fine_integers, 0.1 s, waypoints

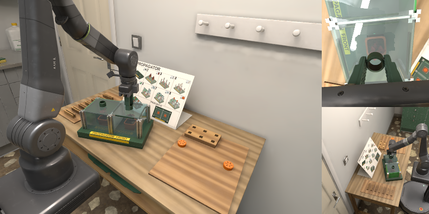R 450 -4 161, 0 0 -100, 92 40 0, 31. Base. Camera -89 -568 600, 71 50 -50, 60 -80 4
44952,-406,16121,-17151,-26282,-13,3088,0,0,0

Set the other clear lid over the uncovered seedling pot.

45049,-387,15424,-17155,-26288,-20,2090,-12,-10,-2
